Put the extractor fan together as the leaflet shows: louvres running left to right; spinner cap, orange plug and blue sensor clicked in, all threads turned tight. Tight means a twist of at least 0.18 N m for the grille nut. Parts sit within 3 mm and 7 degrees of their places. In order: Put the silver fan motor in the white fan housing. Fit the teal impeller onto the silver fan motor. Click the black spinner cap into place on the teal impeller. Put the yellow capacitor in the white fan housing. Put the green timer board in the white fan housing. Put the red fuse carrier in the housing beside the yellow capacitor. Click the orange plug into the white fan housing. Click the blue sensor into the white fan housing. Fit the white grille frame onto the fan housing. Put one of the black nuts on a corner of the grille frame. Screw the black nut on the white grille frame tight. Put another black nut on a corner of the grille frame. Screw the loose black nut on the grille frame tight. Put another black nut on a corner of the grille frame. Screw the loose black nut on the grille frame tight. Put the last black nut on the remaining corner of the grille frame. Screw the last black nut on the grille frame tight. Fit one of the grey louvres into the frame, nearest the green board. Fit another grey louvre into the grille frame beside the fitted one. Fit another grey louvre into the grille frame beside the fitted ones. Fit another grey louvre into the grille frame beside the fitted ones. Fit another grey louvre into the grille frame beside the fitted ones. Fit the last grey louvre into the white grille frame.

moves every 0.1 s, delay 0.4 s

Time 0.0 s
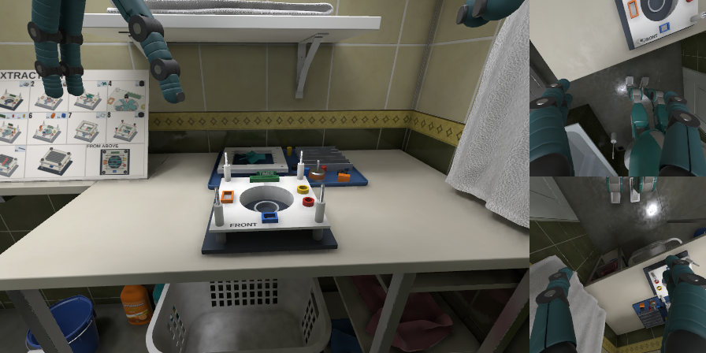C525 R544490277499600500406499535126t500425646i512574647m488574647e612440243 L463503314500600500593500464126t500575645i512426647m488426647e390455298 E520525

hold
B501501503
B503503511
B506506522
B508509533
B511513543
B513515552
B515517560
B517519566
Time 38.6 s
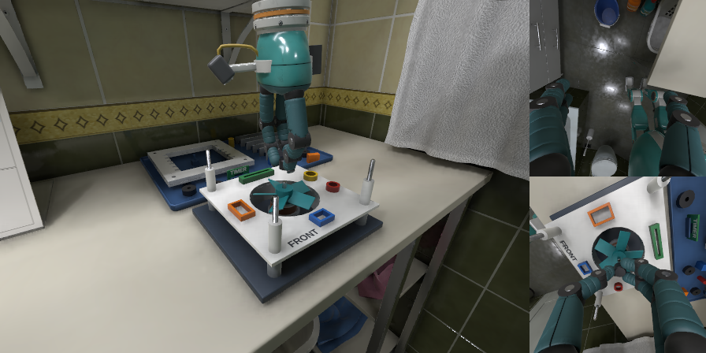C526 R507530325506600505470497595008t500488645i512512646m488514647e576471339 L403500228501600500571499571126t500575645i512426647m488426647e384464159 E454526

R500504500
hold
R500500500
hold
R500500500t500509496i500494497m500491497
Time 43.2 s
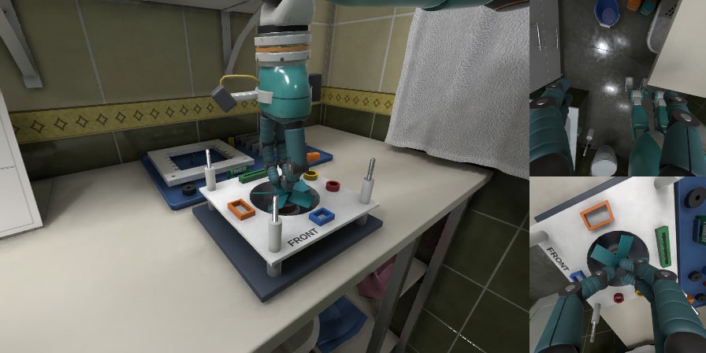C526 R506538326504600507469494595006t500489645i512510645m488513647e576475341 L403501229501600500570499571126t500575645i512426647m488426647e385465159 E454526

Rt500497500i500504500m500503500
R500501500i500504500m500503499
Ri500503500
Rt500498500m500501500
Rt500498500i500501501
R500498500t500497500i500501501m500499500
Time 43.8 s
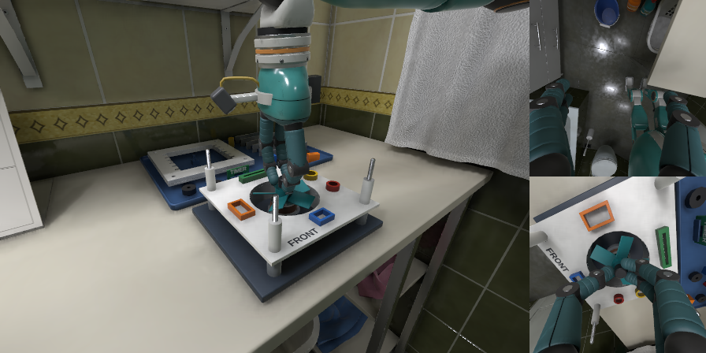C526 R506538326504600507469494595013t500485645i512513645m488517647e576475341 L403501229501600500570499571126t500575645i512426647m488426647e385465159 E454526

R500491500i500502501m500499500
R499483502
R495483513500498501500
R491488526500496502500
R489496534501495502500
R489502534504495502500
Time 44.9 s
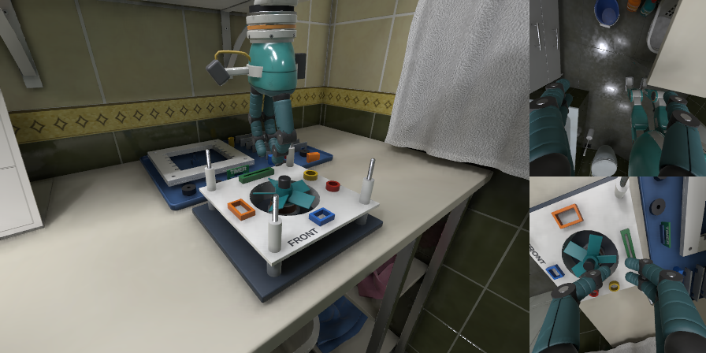C526 R501532339501600510463491592020t500481645i512518646m488518647e575472341 L403501229501600500570499571126t500575645i512426647m488426647e385465159 E454526

hold
hold
hold
R500499500 L500503500
Re500500501 L500508500e498512502
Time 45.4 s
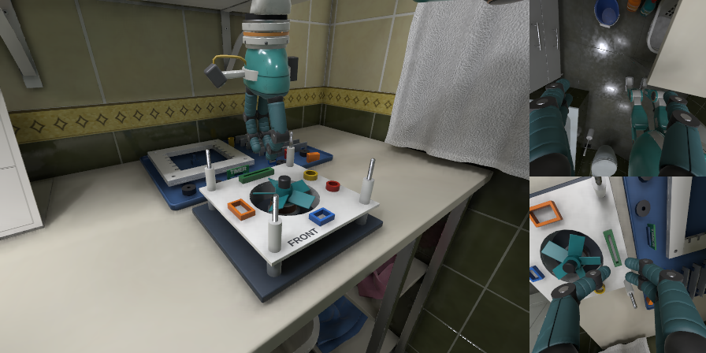C526 R499533344500599514460487591020t500481645i512518646m488518647e574473341 L403501229501600500570499571126t500575645i512426647m488426647e385465159 E454526

R500499500e500502502 L500513500499500499500e497519504
Re500506502 L500516500e496522504
Re500507502 L500516500e497521503
Re500508502 L500518500e497522502
Re500507502 L500516500e497521502
R500500500e500509502 L500516500e497522503
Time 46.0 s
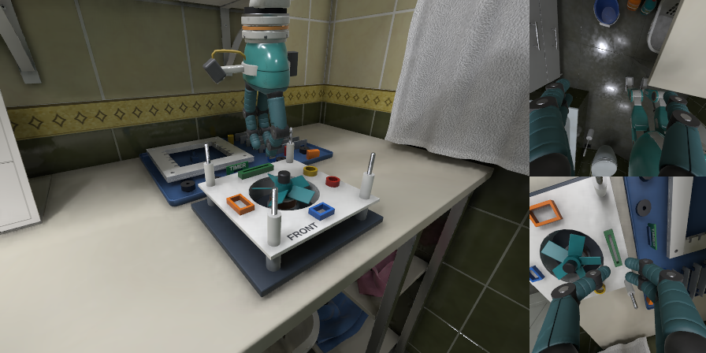C526 R502533346500599514459487591020t500481645i512518646m488518647e577473344 L407504229501600500569499572126t500575645i512426647m488426647e389469161 E454526

Re499509501 L500514500e497519503
R500500500 L500510500501500501500e498516501
L500507500e499511500
R500500500 Le500504502
hold
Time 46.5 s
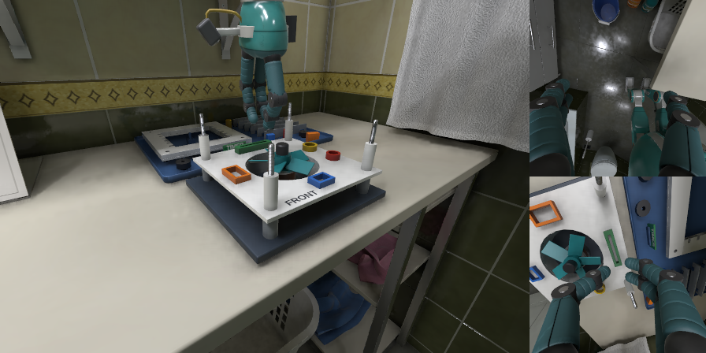C526 R499519344500599514460487591020t500481645i512518646m488518647e574464343 L403500228502600500570499572126t500575645i512426647m488426647e383468161 E454526

L500500500
hold
hold
E528500
hold
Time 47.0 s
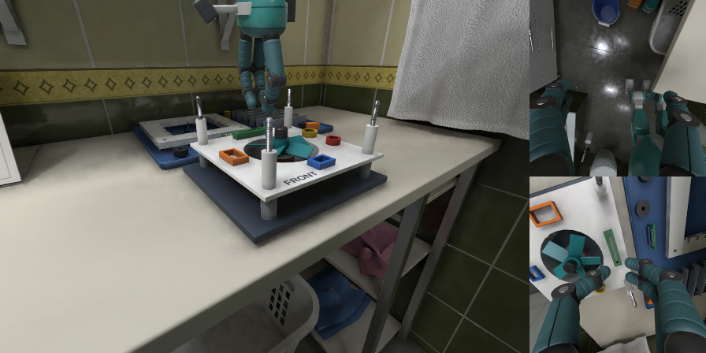C524 R498512346500599514460487591020t500481645i512518646m488518647e573459345 L402496230501600500570499571126t500575645i512426647m488426647e380466164 E454526

hold
hold
hold
hold
R498503507501499500500
R496506517502497500500
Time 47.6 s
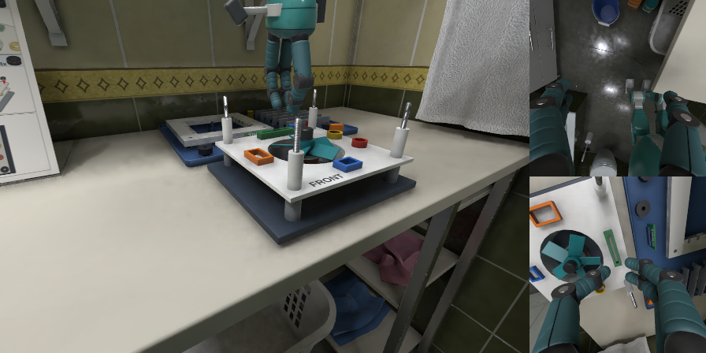C524 R508512345501599514468487594020t500481645i512518646m488518647e582459339 L402496238501600500576499565126t500575645i512426647m488426647e376466174 E459526

R494512528503495500500
R492517537505494499500
R490520543504494498500
R488519547502494497500
R486513549500493495500
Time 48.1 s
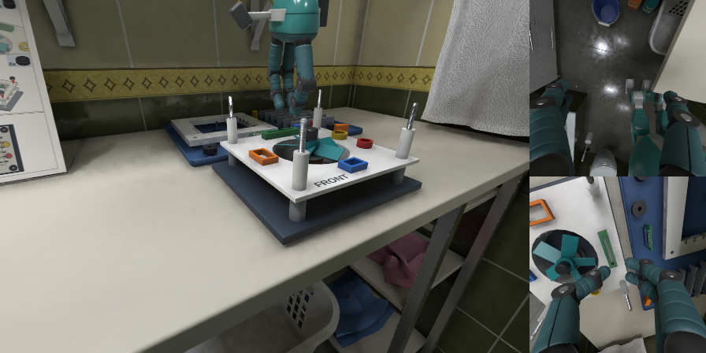C524 R509514349501599515468486594020t500481645i512518646m488518647e583461338 L402496240501600500577499564126t500575645i512426647m488426647e375466176 E460526

R484506550498493494500
R482501551498494494500
R481499551498494494500
R483498549498494494500
R485499546498495494500
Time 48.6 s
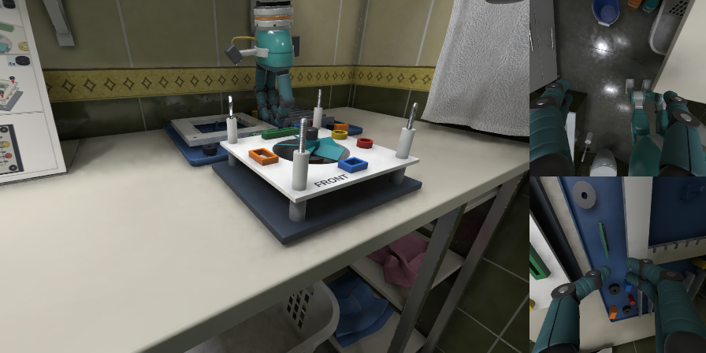C524 R503523372504598519456484588020t500481645i512518646m488518647e573471342 L402496240501600500577499564126t500575645i512426647m488426647e375466176 E460526

R489499539498496496500
R492499532498496499500
R495499529497497501500
R497500525497497502500
R498501519498498502500
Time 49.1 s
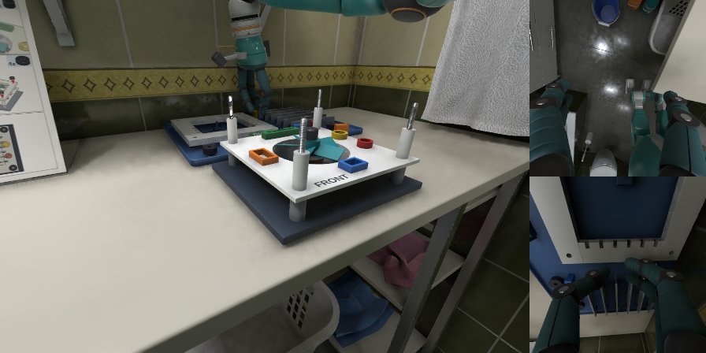C524 R494523399513598514446495584020t500481645i512518646m488518647e546474347 L402496240501600500577499564126t500575645i512426647m488426647e375466176 E460526

R500501514499499502500
R500502507
R500503502
R500504501500500500500
hold
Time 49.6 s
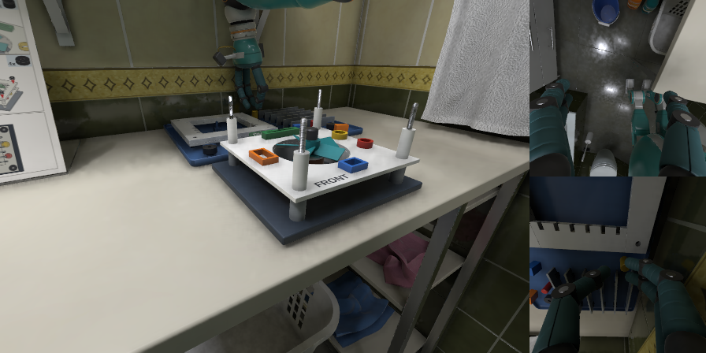C524 R491523413512599509441500581020t500481645i512518646m488518647e524468345 L402496240501600500577499564126t500575645i512426647m488426647e375466176 E460526

R499501500
hold
hold
hold
hold
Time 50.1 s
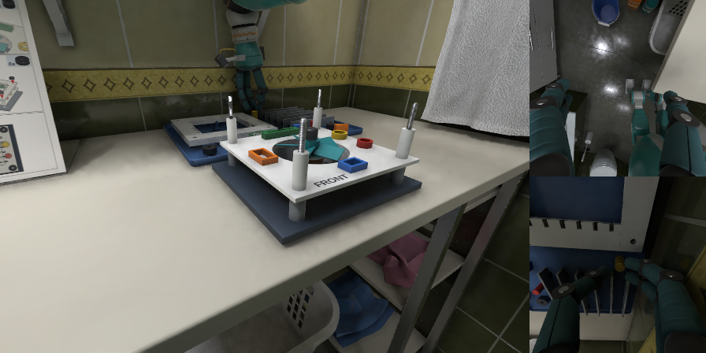C524 R491525415511599508441500580020t500481645i512518646m488518647e518466343 L402496240501600500577499564126t500575645i512426647m488426647e375466176 E460526

R501504502503499502500
R503507501506499503500
R504510500504499503500
R501510499
R499507499
hold
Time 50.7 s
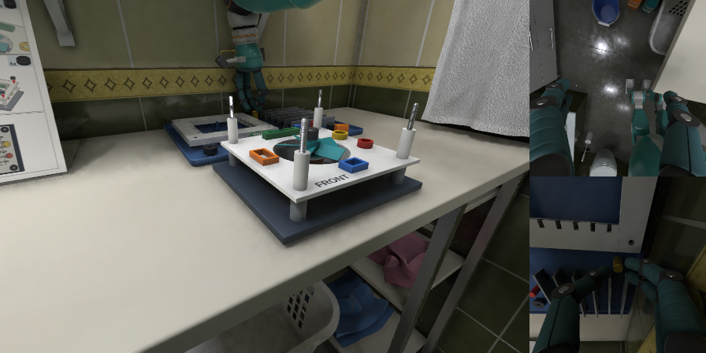C524 R492526415509599511440497580020t500481645i512518646m488518647e522468344 L402496240501600500577499564126t500575645i512426647m488426647e375466176 E460526

hold
Rt500503500i500496500m500496500
Rt500504500m500495500
Ri500496500m500495500
Rt500504500i500495500m500495500
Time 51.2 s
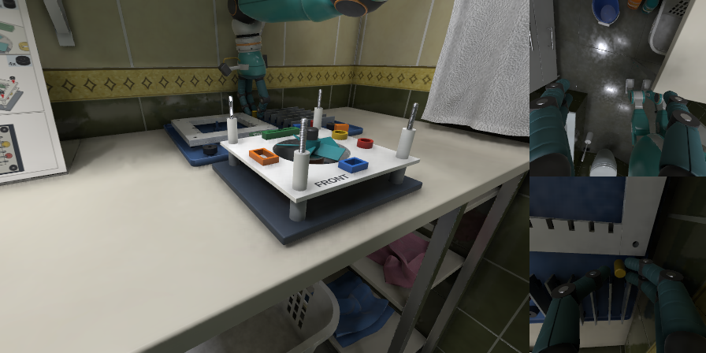C524 R492529415507599513440494580020t500481645i512518646m488518647e530473346 L402496240501600500577499564126t500575645i512426647m488426647e375466176 E460526

Rt500504500m500495500
Rt500504500i500495500m500495500
Rt500499500i500501500m500494500
Rt500502499i500498499m500498499
Rt500506498i500495498m500496498
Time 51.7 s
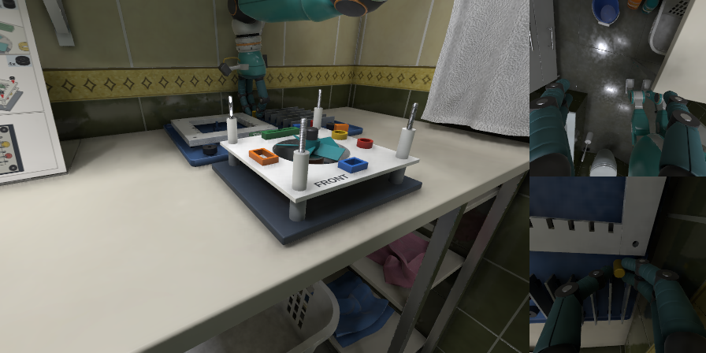C524 R492529415507599513440493579010t500486645i512513647m488512647e530473346 L402496240501600500577499564126t500575645i512426647m488426647e375466176 E460526

Rt500507497m500498498
Rm500496498
R500496500t500506498
R501491499501500500500m500495498
R503488492502501499500i500495498
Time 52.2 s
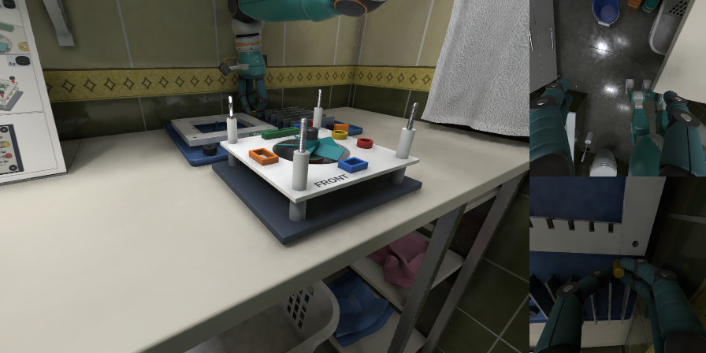C524 R492529415507599513440494579007t500487645i512511646m488510647e530473346 L402496240501600500577499564126t500575645i512426647m488426647e375466176 E460526

R507488483502501497500
R512491474502501498500e541500503
R515494467502501499500t500508497i500494498m500494498
R519497462502501501500
R521498459502501503500i500493498
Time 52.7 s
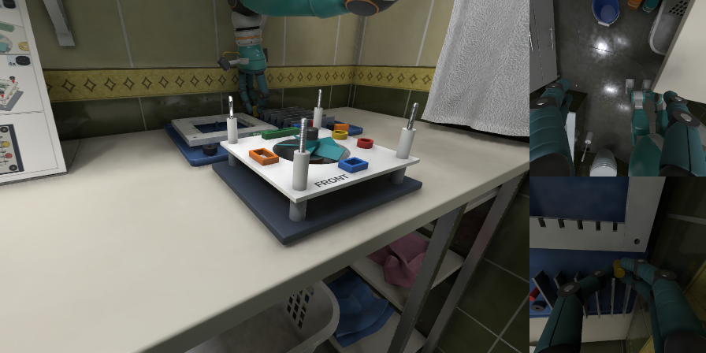C524 R493525413508598515440493580006t500487645i512511646m488510647e534472346 L402496240501600500577499564126t500575645i512426647m488426647e375466176 E460526

R520497460503501504500
R515497463503501504500
R508497471502501503500
R503498481
R501499490500500501500
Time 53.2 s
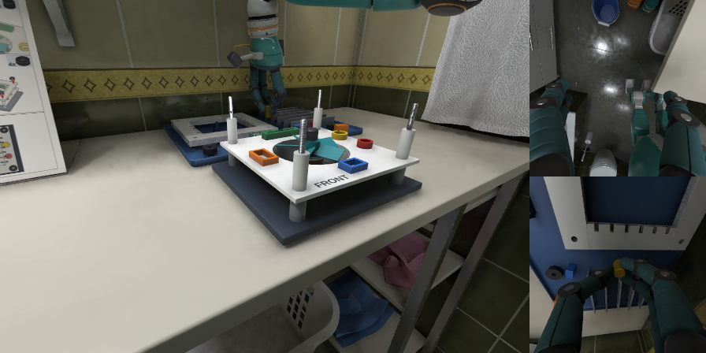C524 R502522394508597521441487580006t500488645i512511647m488510647e560473345 L402496240501600500577499564126t500575645i512426647m488426647e375466175 E460526

hold
hold
hold
hold
R497500500 B499499499
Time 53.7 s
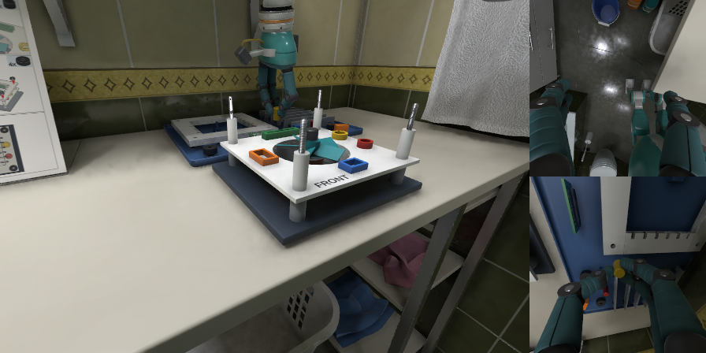C524 R506521382504597525443482580006t500488645i512511647m488510647e573469342 L402496240501600500577499564126t500575645i512426647m488426647e375466176 E460526

R493500500 B499499497
R488500500500499500500 B498498494
R483500500500498500500 B496496491
R479500499500497500500 B495495488
R476500499500497500500 B495494485
R470500499500497500500 B494493483
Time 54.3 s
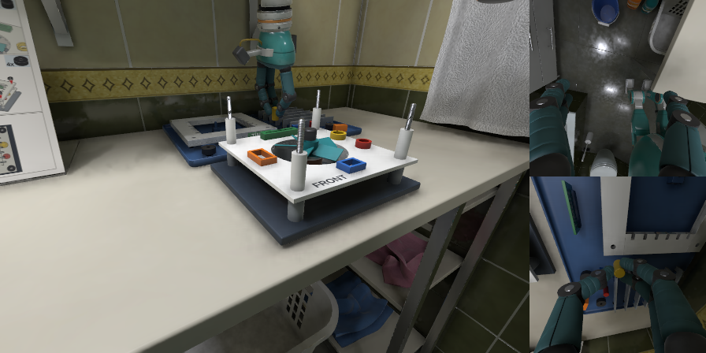C524 R505521382504597524443482580006t500488645i512511647m488510647e573470342 L403496240501600500577499564126t500575645i512426647m488426647e375466176 E460526

R466500498501496500500 B493492481
R464500496501495500500 B492491480
R463500496500496500500 B492491479
R461500495500496500500e465502502 B491491478
R460500494500495500500 B491491477
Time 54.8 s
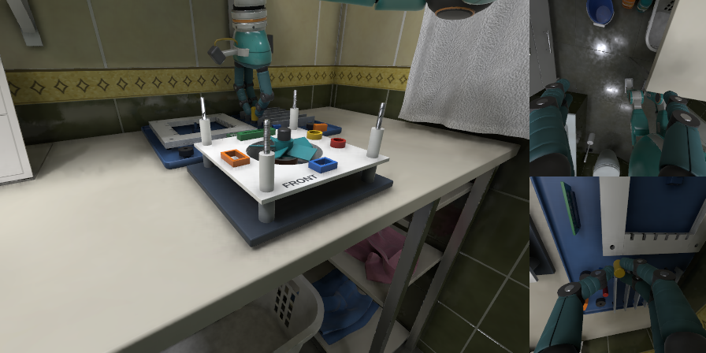C526 R495523383503597524440482578006t500488645i512511647m488510647e564477345 L404499242501600500578499563126t500575645i512426647m488426647e376468178 E460526

R460499493500495501500 B492491477
R462500494500496501500 B492491478
R463501494501496500500 B492491479
R465500492501496500500 B492492480
R469499492500496500500 B493492481
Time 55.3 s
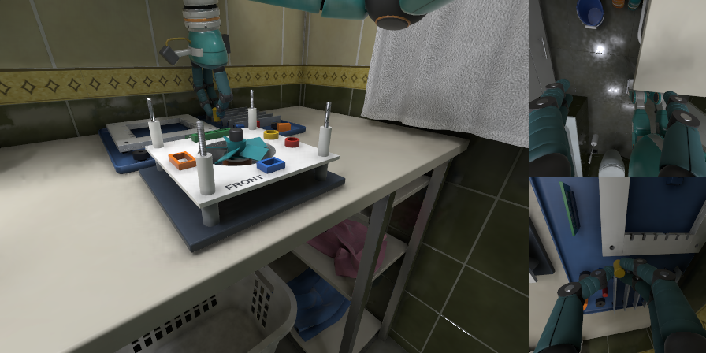C526 R473524381501597525434483573006t500488645i512511647m488510647e544480347 L403499243501600500578499563126t500575645i512426647m488426647e374469180 E460526

R472500493500496500500 B494493483
R476500495500497501500 B495494486
R480500495500498501500 B495495489
R485500495501498500500 B496496491
R490500497 B498498494
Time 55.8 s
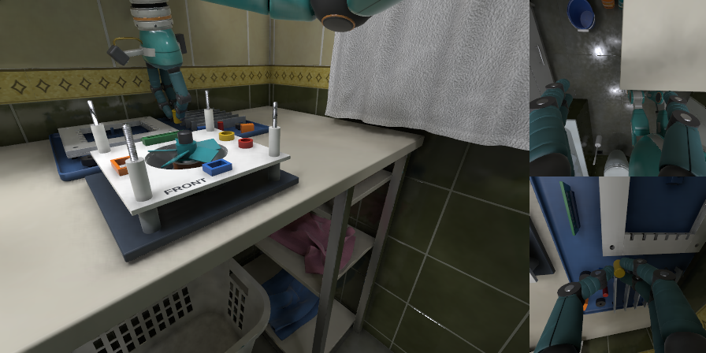C526 R454524376499597525427482567006t500488645i512511647m488510647e526480344 L404500241501600500577499564126t500575645i512426647m488426647e376469177 E460526

R495500499 B499499497
hold
hold
hold
R500500501499500500500
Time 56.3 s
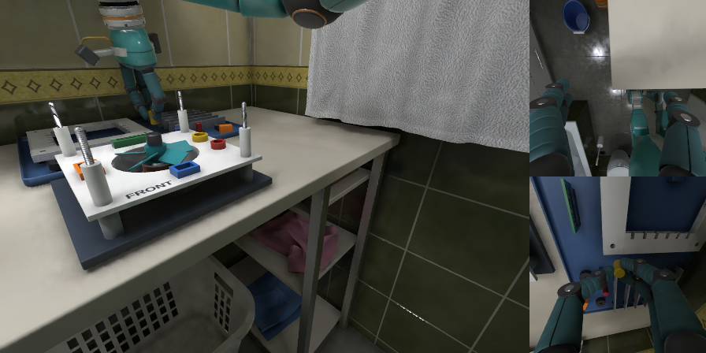C526 R441527376498597525424482563006t500488645i512511647m488510647e514483344 L402502244501600500577499564126t500575645i512426647m488426647e374472179 E460526

hold
hold
hold
Re501496501
Re503488503
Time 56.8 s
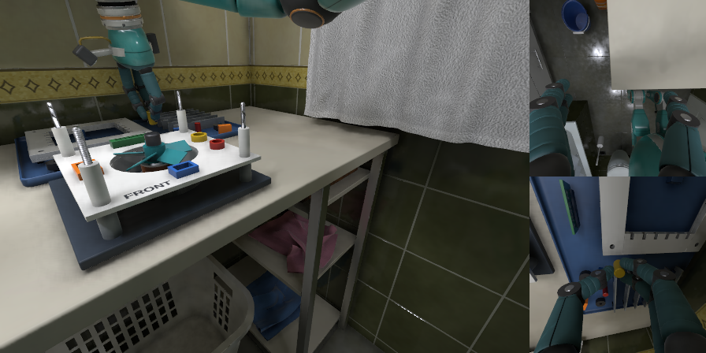C526 R440527376498597525424482563006t500488645i512511647m488510647e514482344 L402502243501600500577499564126t500575645i512426647m488426647e374472179 E460526

Re503482504
Re503481504
Re502481503
Re502481502
Re502480501
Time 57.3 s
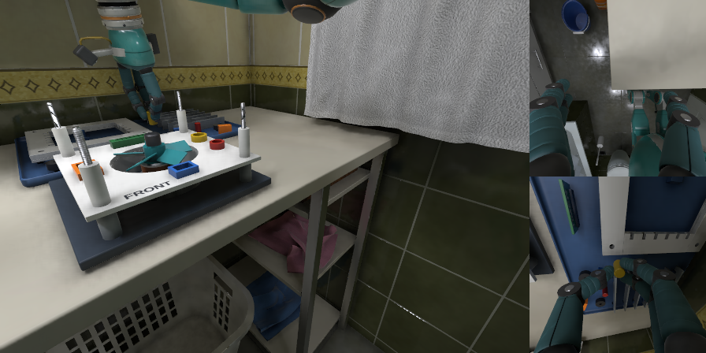C526 R440527376498597525424482563006t500488645i512511647m488510647e514480345 L402502243501600500577499564126t500575645i512426647m488426647e374472179 E460526

Re499485501
hold
hold
hold
hold
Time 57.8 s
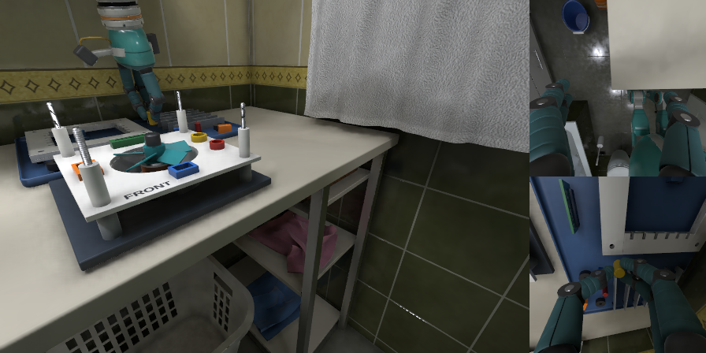C526 R440527376498597525424482563006t500488645i512511647m488510647e515470346 L402502243501600500577499564126t500575645i512426647m488426647e374472179 E460526

hold
R505500492
R511500483501501501500
R516499475500501501500
R519499469498501501500
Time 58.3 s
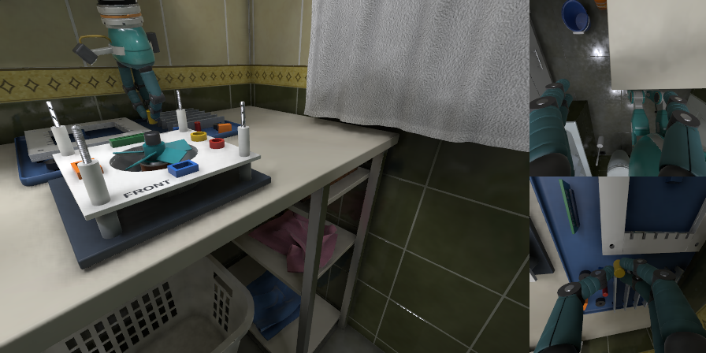C526 R440527376498597524424482563006t500488645i512511647m488510647e515468346 L402502243501600500577499564126t500575645i512426647m488426647e374471179 E460526

R520495466497502500500
R520490467495502499500e516491503
R519486468495502498500
R519483470495502498500
R520482471496502498500
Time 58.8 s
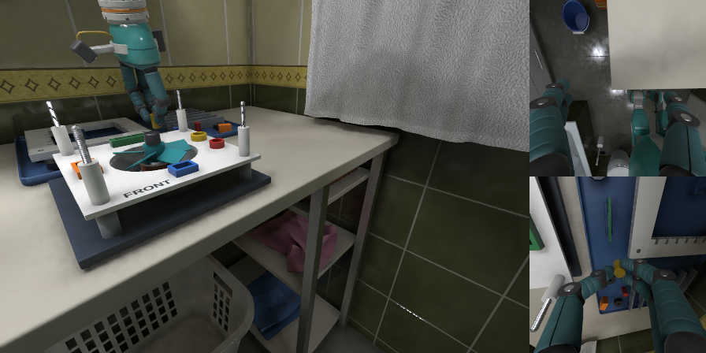C526 R448526364496597524426482564006t500488645i512511647m488510647e524467349 L402502243501600500577499564126t500575645i512426647m488426647e374471179 E460526

R523482474497502498500
R528485481498502497500
R532489490498502496500
R528495497
R521500502499501498500
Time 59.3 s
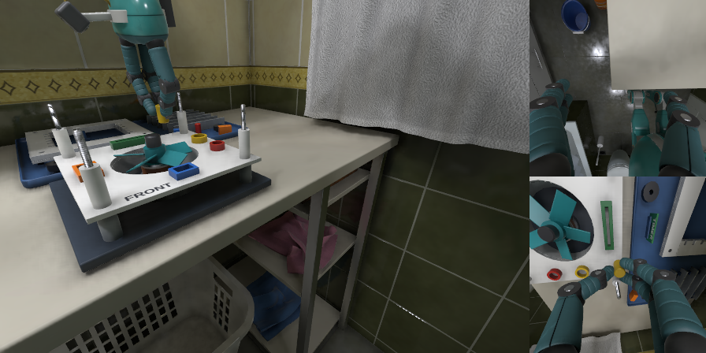C526 R459518347500599517428488568006t500488645i512511647m488510647e533464350 L402503243501600500577499564126t500575645i512426647m488426647e374472179 E460526

R511503503
R503504501
R500504500
R500503500
hold
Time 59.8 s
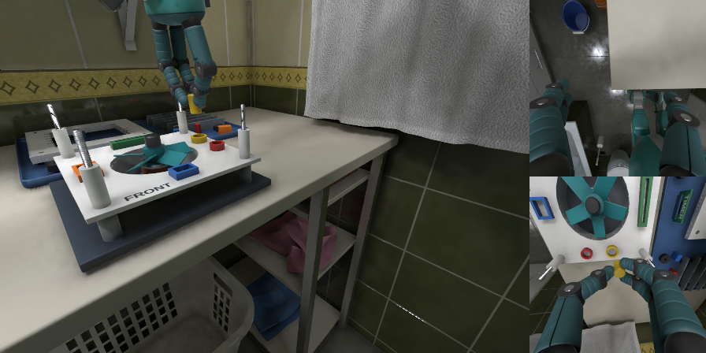C526 R473515344504599515429492570006t500488645i512511647m488510647e543460351 L402503243501600500577499564126t500575645i512426647m488426647e374472179 E460526

R500501500
hold
hold
hold
R500504498499500501500
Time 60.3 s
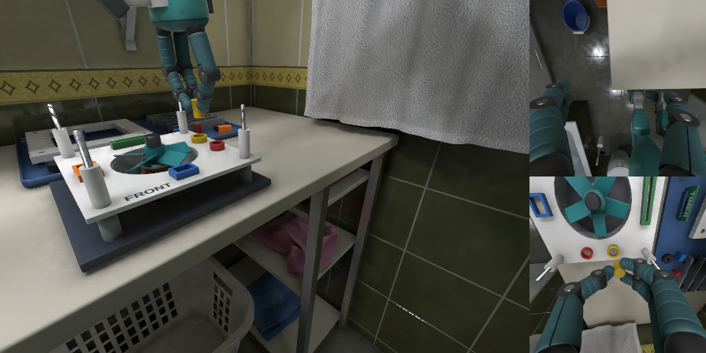C526 R474516344505599515429493570006t500488645i512511647m488510647e544461351 L402503243501600500577499564126t500575645i512426647m488426647e374472179 E460526

R499507496498500502500e502501500
R500509495498500502500e504499500
R500509494498500502500e503502500
R500508496
R500508499
R500508500
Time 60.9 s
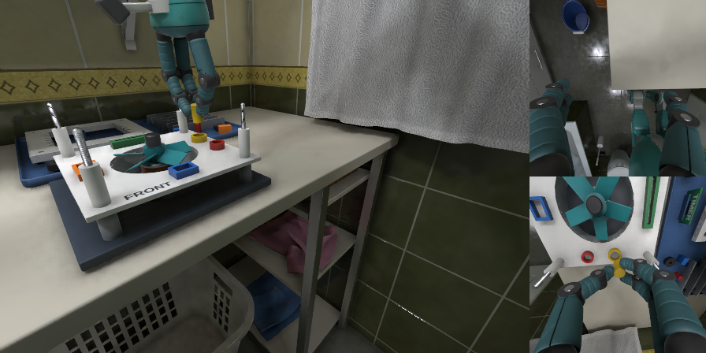C526 R473519343503599513429493570006t500488645i512511647m488510647e545461351 L402503243501600500577499564126t500575645i512426647m488426647e374472179 E460526

R500507500
hold
R500501500
hold
hold
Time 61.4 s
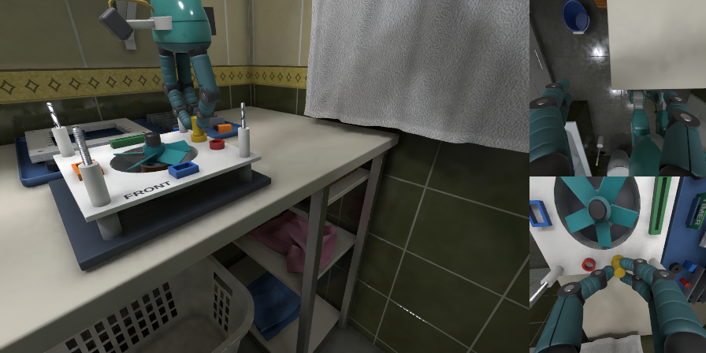C526 R473523341502599512429493570006t500488645i512511647m488510647e546463351 L402502243501600500577499564126t500575645i512426647m488426647e374472179 E460526

R500502500
R500504500t500506498i500495498m500495498
R500504500t500502499i500498499m500498499
Rt500499500i500501500m500501500
Rt500498500i500502500m500502500
Rt500497500i500503500m500504500
Rt500496500i500504500m500505500
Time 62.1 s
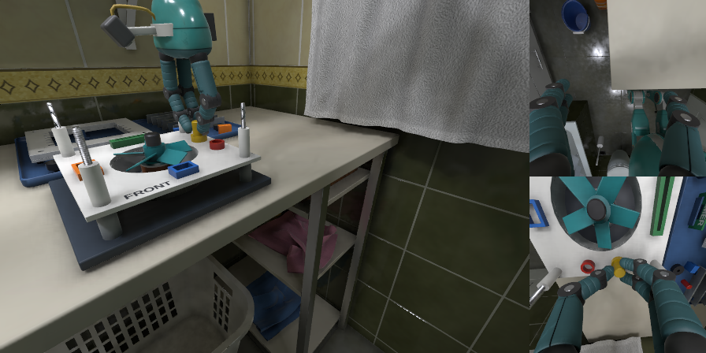C526 R473524341502599512429493570006t500488645i512511647m488510647e546464351 L402502243501600500577499564126t500575645i512426647m488426647e374472179 E460526

Ri500504500
Rt500499500m500504500
R500498500m500502500
R500489500
R498481500i500499500m500499500
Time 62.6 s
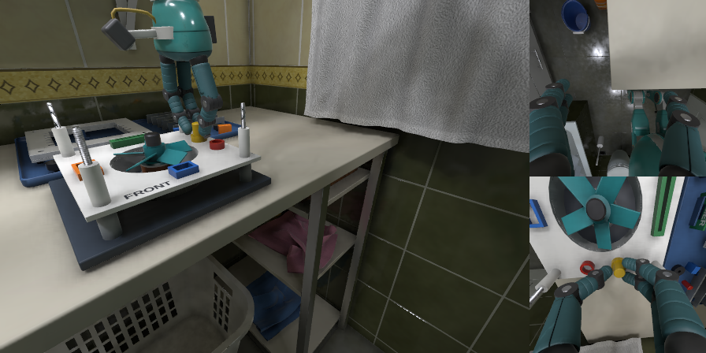C526 R473525341502599512429493570014t500483645i512515647m488514647e546464351 L402502243501600500577499564126t500575645i512426647m488426647e374472179 E460526

R490482498500500501500t500503499i500497499m500497499
R481489497499500502500t500501500i500499500m500499500
R476497500499500502500t500503499i500497499m500497499
R474502504499500503500t500506498i500495498m500495498
R475504508500500503500t500501500i500499500m500499500
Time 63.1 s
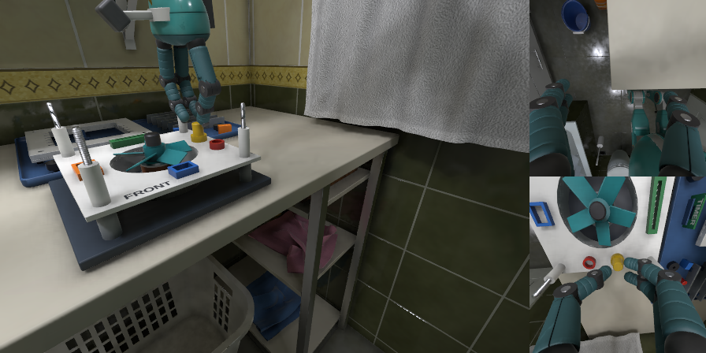C526 R473519341501599512429493570016t500483645i512516647m488516647e545462351 L402502243501600500577499564126t500575645i512426647m488426647e374472179 E460526

R476505511500500503500t500498501i500501501m500501501
R477506513501499503500
R478507514501499503500
R479508514501500504500m500501500e487503498
R480511513502500504500
